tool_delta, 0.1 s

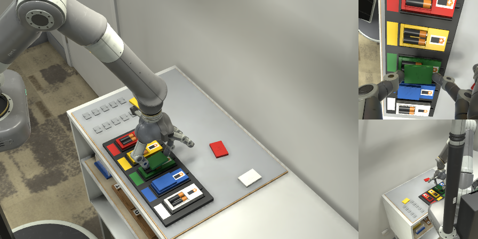R -98 1164 1052, 1 100 1, 79 -1 62, 59, tips 0 -42 176, 30 115 165, 0 40 178, -30 114 165. Base. Camera 1248, -2 69 72, 100 2 0

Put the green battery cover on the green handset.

R504485505501501509485t500503500i500500500m500497500r500500500 B500500500
